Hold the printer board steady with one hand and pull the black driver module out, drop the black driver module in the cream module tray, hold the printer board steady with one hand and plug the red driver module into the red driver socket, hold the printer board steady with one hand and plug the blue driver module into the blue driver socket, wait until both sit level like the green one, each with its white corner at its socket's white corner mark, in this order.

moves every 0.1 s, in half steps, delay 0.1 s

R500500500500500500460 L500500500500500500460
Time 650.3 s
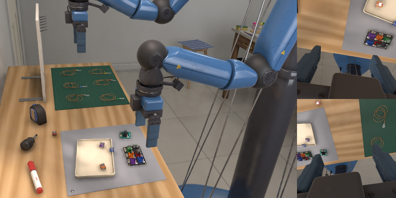C528 R448590516500600500470500595094e520557539 L510620428500600500470500595094e586575449

R512504487497510506460 L501498506505494507460
R530512467492526515460 L502496516512484518460
R552522450492540513500 L505494527519474528500
R568526438494552503461 L506492535526468535460
R575530430497556496500 L507490539534464538460
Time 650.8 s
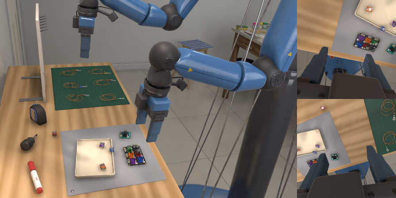C528 R458594506492600497498503600060e531564538 L510619434480597512455480587054e597577451

R575532430497558494500 L505490541538464539460
R575532432499558492500 L503488539538466537460
R575532432499558490500 L503488539540468533463
R575532432501558492500 L505488539545472532500
R574530434501558494500 L507486539547474532500
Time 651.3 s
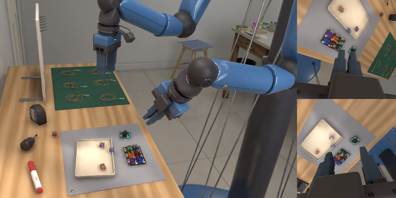C528 R477603488497600499546502589050e540567534 L511616444446578531446440558001e614577457

R575530432501558494500 L508486533543476527500
R575530432500558496500 L507488525536482520500
R573532432500558500500 L504492517523492513500
R573532432498558500500
R566528439498552500500
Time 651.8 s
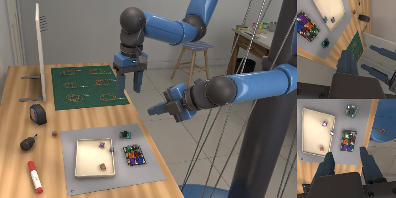C528 R499612468500600500589500546050e550569528 L513613450427555542453416527000e625575464

R550522450500542500500 L498500500500500500500
R532514468500528500500 L500500500
R514504488
hold
hold
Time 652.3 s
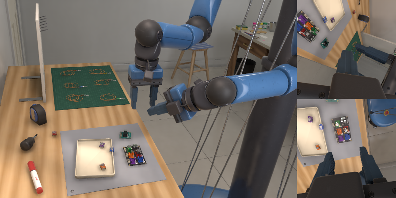C528 R507615460500600501597500526050e552568525 L513613450427554542453416527000e625575464

hold
hold
L500500500
R500508500e500508500 L500508500e500508500
R500520500e500522500 L500520500e500520500
R500534500e500534500 L500532500e502534500
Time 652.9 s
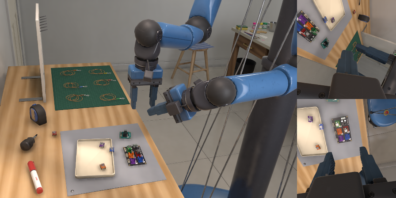C528 R507617461500600500596500526050e552571525 L513615450428555542453416527000e625577464

R500544500e500540502 L500542500e500540500
R500552500e502542502 L500552500e500542500
R500548500e500542502 L500548500e500540500
R500540500e500540500 L500540500e500540500
R502536500e500540500 L500538500e500540500
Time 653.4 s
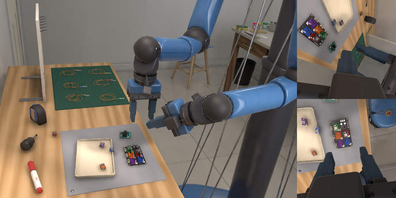C528 R507630461500600500596500526050e553582525 L513627450428555542453416527000e625588464

R502538500e500540500 L500538500e500540500
R500540500e500540500 L500538500e502540500
R500538500e500540500 L500538500e502540500
R500538500e500540500 L500540500e502540500
R500538500e500540500 L500540500e502540500
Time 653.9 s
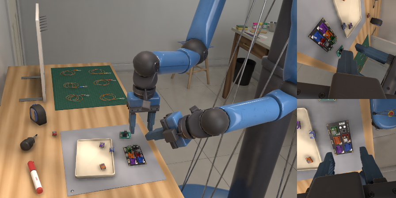C528 R507640461500600500596500526050e553593525 L512638450427555542453416527000e625600464

R500540500e500540500 L500540500e502540500
R500538500e500540500 L500538500e502540500
R500530500e500540500 L500530500e502540500
R500518500e498532500 L500518500e502532500
hold
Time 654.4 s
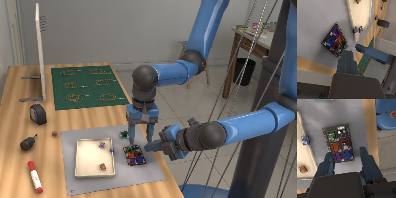C528 R507650461500600500596500526050e552603525 L512648450427555542453416527000e625610464

hold
hold
hold
hold
R500510500500500500474 L483514508
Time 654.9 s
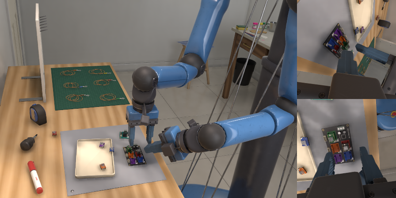C528 R507650461500600500596500526050e552604525 L512648450427555542453416527000e625610464

R498520498 L466528516
R498522498 L470534513
R498518498 L485534506
R500512498 L496530503
L500522500
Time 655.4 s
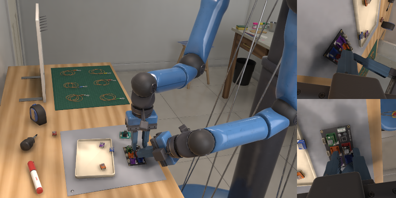C528 R507655460500600500596500526024e552604525 L507657453428555542453416527000e621611461

L502518500
L504518500
L504524500
L504530502
L504532502
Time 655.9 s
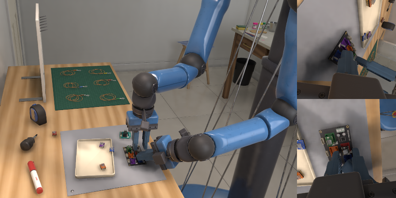C528 R507655460499600500596501526024e553603525 L507658453426552542455415527000e621611461

hold
hold
hold
hold
R493502495
R491502495
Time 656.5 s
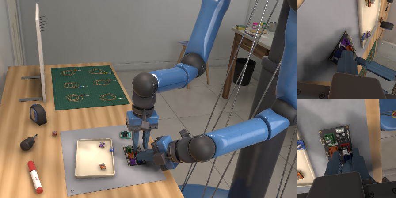C528 R507655460499600500596501526024e552603525 L507658453425551543456414526000e621611461

hold
hold
R496502498
R496508500
R496516500
R496518500
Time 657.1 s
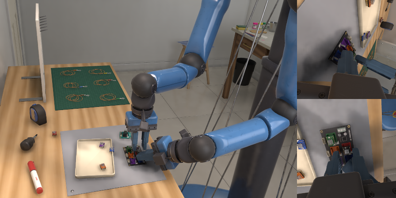C528 R507656460499600500596501526024e552603525 L507658453425551543456414526000e621611461

R498518500
R498516498
R496512498
hold
hold
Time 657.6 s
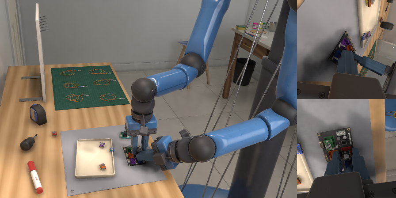C528 R507660460499600500596501526024e552604525 L507658453425551542456414526000e621611461

R496502498500500498493
hold
hold
hold
hold
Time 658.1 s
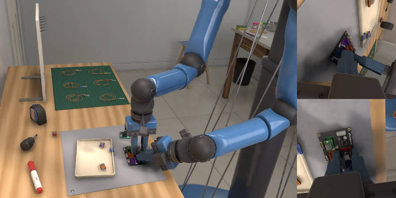C528 R506660460500600500596500526017e552603525 L507658453425551542456414526000e621611461

hold
R496502498500500500483
hold
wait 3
R496496498 L506532503497500492500
R496490498
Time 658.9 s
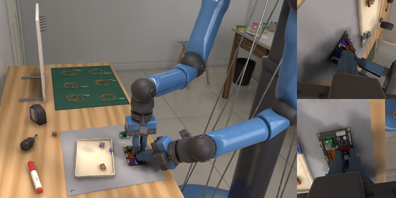C528 R507660460500600500596500526014e552603525 L507658453425551542456414526000e621611461

R496484498
R496476498
R496470498
R496470500
R498468500
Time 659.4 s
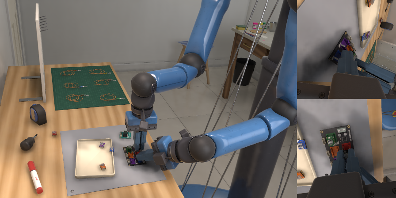C528 R506654460500600500596500526008e552603525 L507658453425551542456414526000e621611461

R498466498
R496478498
hold
hold
hold
hold
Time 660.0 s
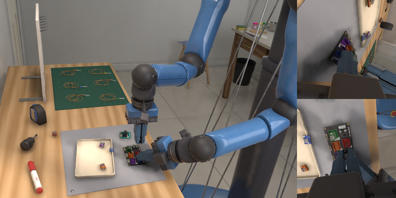C528 R506648460500600500596500526008e552603524 L507658453425551542456414526000e621611461

R466502502 L504526502
R431502504 L504522502
R407504507500498500500 L502518502
R392504509 L502514502
R388502511500498500500 L502512500
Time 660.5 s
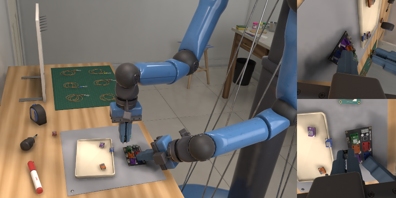C528 R491649462500600500596500527008e545600522 L507658453426552542455415526000e621611461

R390504511500498500500
R400512510
R414522508500498502500
R449534504
R484542500
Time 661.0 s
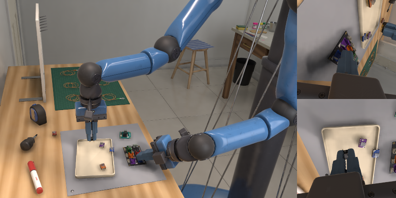C528 R465652464501600500596499529008e526586516 L507658453426553542454415527000e621611461

R498538500
R500526500500500500516
R500514500
hold
hold
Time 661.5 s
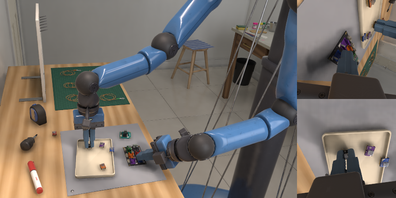C528 R464659464500600500596500529008e523583514 L507658453426553542454415527000e621611461

hold
hold
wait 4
R502502500
hold
hold
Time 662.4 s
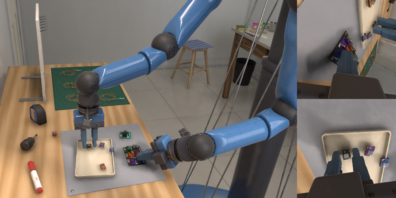C528 R464659465500600500596500529024e524583515 L507658453426553542454415527000e621611461

hold
R498480500
R494460501500500502500
R468456514497500506500
R438462531495498511500
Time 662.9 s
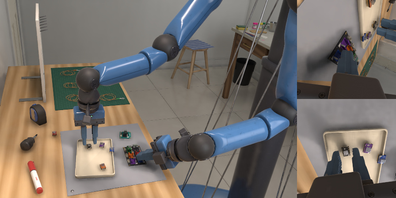C528 R463654465499600500596501529024e524585516 L507658453426553542454415527000e621611461

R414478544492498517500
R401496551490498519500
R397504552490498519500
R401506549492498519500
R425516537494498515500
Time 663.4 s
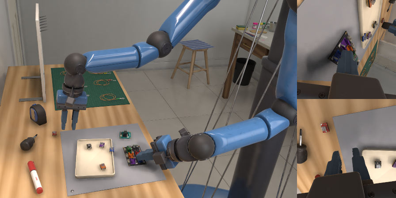C528 R441650476485599492594517530024e518583523 L507658453426553542454415527000e621611461

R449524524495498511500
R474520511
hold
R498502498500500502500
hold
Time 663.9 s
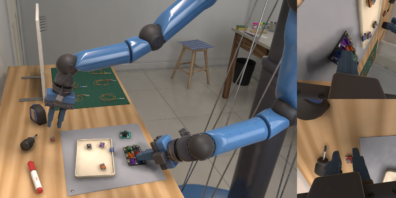C528 R429654483477597488592526530024e512579525 L507658453426553542454415527000e621611461

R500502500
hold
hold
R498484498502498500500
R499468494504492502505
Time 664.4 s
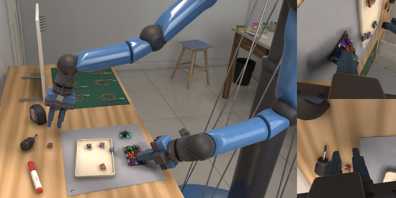C528 R429654483476596488592527530024e513580525 L507658453426553542454415527000e621611461

R498472484509472511500
R497486475516452518500
R495494471521444523500
R495494471523442523500
R496494469524442521500
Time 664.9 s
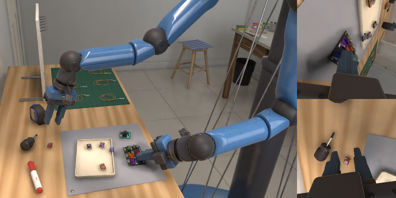C528 R429648477466594490569532564029e517583523 L507658453426553542454415527000e621611461

R496494469526444521500
R497496471530444522500
R497494471530446522500
R495494471532446520500
R495494471532448520500
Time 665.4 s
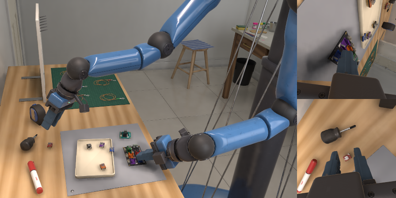C528 R428646470454588492524522595029e521584520 L507658453426553542454415527000e621611461

R497494475528458517500
R498496482521470513500
R497498490511484505500
R498500496504494502500
hold
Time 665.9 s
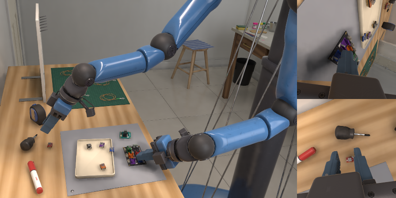C528 R428644465445583494489500599029e523584517 L507658453426553542454415527000e621611461

hold
L502512502
R498506500
R498516500e498512500 Le502514500
R498526500e498526500 L502510502e504526500
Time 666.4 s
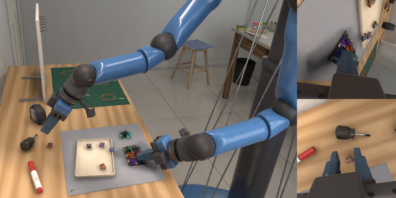C528 R428646464444583493488500599029e523585517 L507658453426553542454415527000e621612461

R498532500e500534500 Le506534501
R498530500e500532500 L502512502e504532500
R500528500e500530500 Le502530500
R500524500e500524500 Le502524500
R500516500e500516500 L502514502
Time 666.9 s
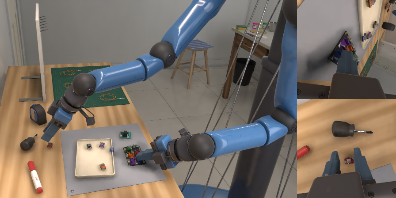C528 R428653465444583493488500599029e523592517 L507658453426553542454415527000e622619461

hold
hold
hold
hold
R498512500500504500500
R500522500500506500500
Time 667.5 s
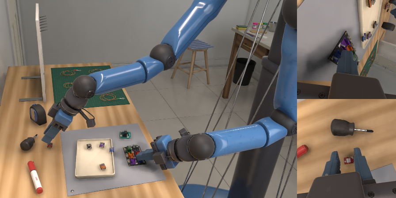C528 R428655465444583494490500599029e523594517 L507658453426553542454415527000e622621461

R502524498
R500522500
R498518500
R498514500
hold
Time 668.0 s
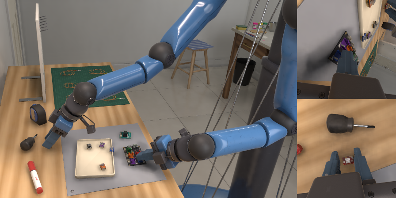C528 R428660465444583495491500600029e522592516 L507658453426553542454415527000e622621461

hold
R498502500500500500493
hold
hold
hold
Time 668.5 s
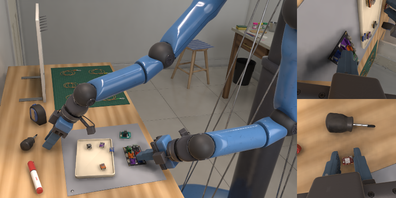C528 R428661465444583495491500600022e522592516 L507658453426553542454415527000e622621461

R498500500500500498478
hold
R500500500
R500492500
R500480498
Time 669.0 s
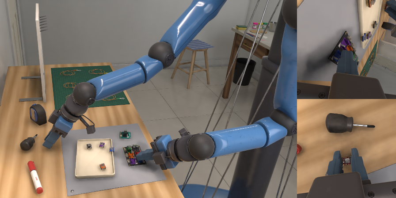C528 R428660465445583495491500600019e521592516 L507658453426553542454415527000e622621461

R498464498
R498456500
R498458500
R498466500
R498480500
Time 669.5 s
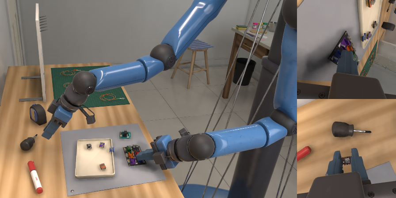C528 R428650465445583495491500600019e523594517 L507658453426553542454415527000e622621461

hold
R498500500
hold
R502502500500498500500
R521502513502486498500
R543502527503470494500
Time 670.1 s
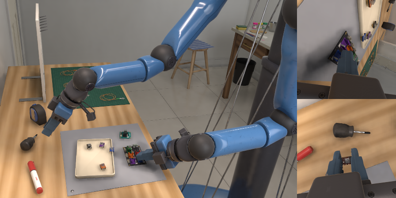C528 R429648465445583494489500599019e524595517 L507658453426553542454415527000e622621461

R562504540503456492500
R575504547503446492500
R581504550500442496500
R579504550498442498500
R575510547498446500500
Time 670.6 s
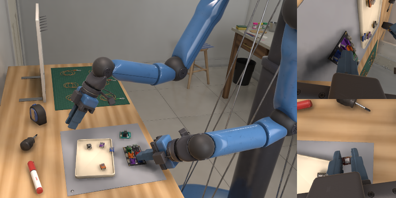C528 R448648477456586472446500584019e538611533 L507658453426553542454415527000e622621461

R568518540496452502500
R543536525498468502500
R517550510500486502500
R504544502500496500500
R500528500 L502512500
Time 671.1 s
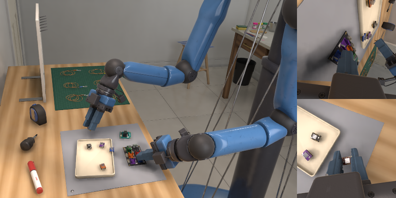C528 R460656485465584459423500564019e550618545 L507658453426553542454415527000e622621461

R498520500
R500516500500500500515
R500510500500500500510
hold
hold
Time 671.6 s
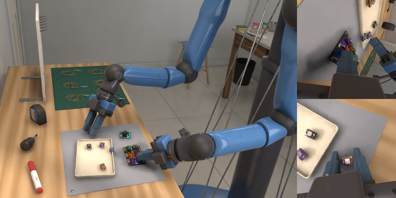C528 R460660485466584459423500564034e551618545 L507658453426553542454415527000e622621461

hold
hold
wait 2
R498482498500500500495
R498468498500504498500
R500476500500520486500
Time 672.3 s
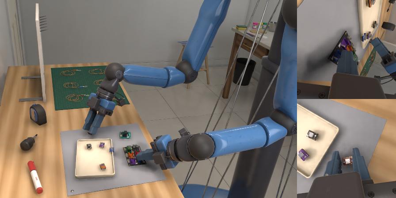C528 R460658485465584459424500565024e551618545 L507658453426553542454415527000e622621461

R500490500497538471500
R500500500498550466500
R502502502498556464500
R502502502500560466500
R500502502504560466500
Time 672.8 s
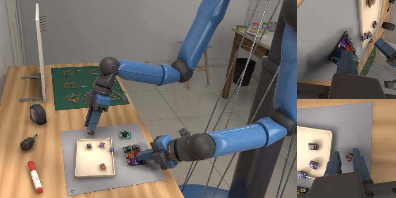C528 R461656485475592470459518590024e545616541 L507658453426553542454415527000e622621461

R500504502506562468500
R502502502505562472500
R502502500507562475500
R502502500509564475500
R500500502511564477500
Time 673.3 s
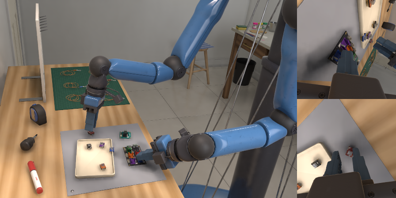C528 R462656486490599488528514595024e535610533 L507658453426553542454415527000e622621461

R500500502512562481500
R502500500512554485500
R502500500509540489500
R500500502507522495500
R498500500
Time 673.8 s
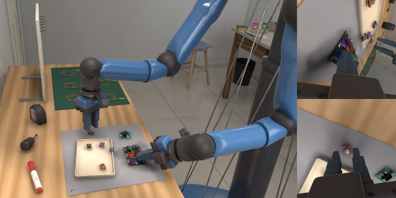C528 R462656487499600500566501576024e530605529 L507658453426553542454415527000e622621461

hold
hold
R498508500500494498500
R498516502500490498500
R498520502
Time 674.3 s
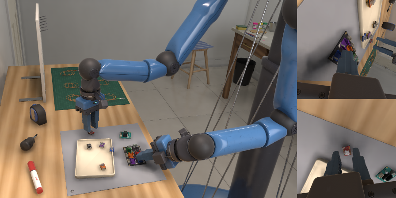C528 R462657487500600500564499577024e529604529 L507658453426553542454415527000e622621461

R500520500
R500518498
R500512498
R498506500
hold
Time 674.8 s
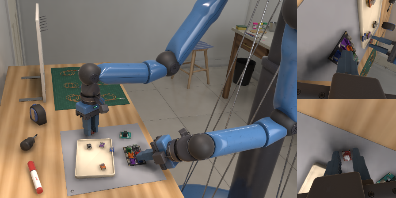C528 R462661487500600500563500578024e529605529 L507658453426553542454415527000e622621461

hold
R500502498500498500493
hold
R500500500500500500500
R498500500
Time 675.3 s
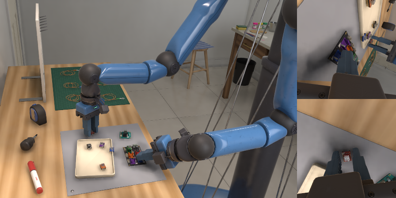C528 R462662487500600500562500578024e529605529 L507658453426553542454415527000e622621461

hold
hold
R500500500500500500483
hold
hold
